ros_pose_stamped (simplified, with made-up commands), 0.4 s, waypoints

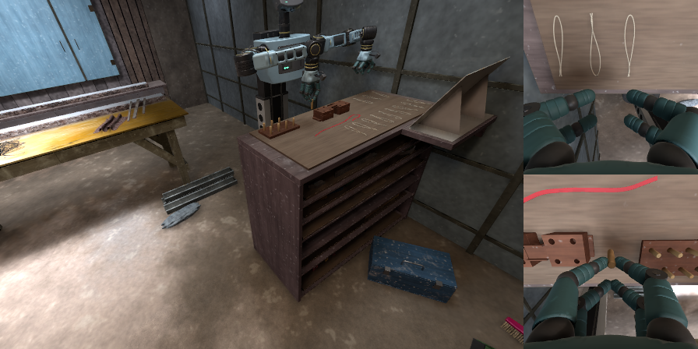R 419 -132 1017, -1 -1 -100, 1 -100 1, 6, tips 19 -10 131, 19 12 131, -19 6 130, -19 -5 130. L 344 358 1024, 0 0 -100, 0 -100 0, 34, tips 19 25 109, 19 -25 110, -19 -25 110, -19 25 110. Base. Camera 1301 -957 1403, -71 41 -57, 55 83 -8
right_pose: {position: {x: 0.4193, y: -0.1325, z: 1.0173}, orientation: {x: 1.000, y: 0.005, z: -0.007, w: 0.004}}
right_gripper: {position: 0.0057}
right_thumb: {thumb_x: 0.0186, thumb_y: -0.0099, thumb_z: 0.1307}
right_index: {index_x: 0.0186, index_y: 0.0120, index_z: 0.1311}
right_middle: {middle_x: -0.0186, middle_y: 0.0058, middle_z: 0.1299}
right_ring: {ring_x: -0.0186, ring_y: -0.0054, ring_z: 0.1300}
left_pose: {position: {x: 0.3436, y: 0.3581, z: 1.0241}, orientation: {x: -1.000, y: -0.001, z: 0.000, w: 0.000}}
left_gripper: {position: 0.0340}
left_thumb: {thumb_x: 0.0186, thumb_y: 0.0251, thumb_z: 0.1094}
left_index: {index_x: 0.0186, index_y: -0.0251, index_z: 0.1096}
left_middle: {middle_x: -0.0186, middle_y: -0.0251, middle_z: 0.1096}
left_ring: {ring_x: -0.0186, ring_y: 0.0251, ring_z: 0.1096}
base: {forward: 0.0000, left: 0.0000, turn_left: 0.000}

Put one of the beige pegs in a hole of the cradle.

right_pose: {position: {x: 0.4300, y: 0.0433, z: 1.0159}, orientation: {x: 1.000, y: 0.005, z: -0.002, w: 0.002}}
right_gripper: {position: 0.0000}
right_thumb: {thumb_x: 0.0186, thumb_y: 0.0012, thumb_z: 0.1259}
right_index: {index_x: 0.0186, index_y: -0.0048, index_z: 0.1240}
right_middle: {middle_x: -0.0186, middle_y: -0.0071, middle_z: 0.1233}
right_ring: {ring_x: -0.0186, ring_y: 0.0072, ring_z: 0.1234}
left_pose: {position: {x: 0.3435, y: 0.3585, z: 1.0241}, orientation: {x: -1.000, y: -0.001, z: 0.000, w: -0.001}}
left_gripper: {position: 0.0343}
left_thumb: {thumb_x: 0.0186, thumb_y: 0.0250, thumb_z: 0.1095}
left_index: {index_x: 0.0186, index_y: -0.0254, index_z: 0.1097}
left_middle: {middle_x: -0.0186, middle_y: -0.0254, middle_z: 0.1097}
left_ring: {ring_x: -0.0186, ring_y: 0.0254, ring_z: 0.1097}
base: {forward: -0.0002, left: 0.0000, turn_left: 0.000}
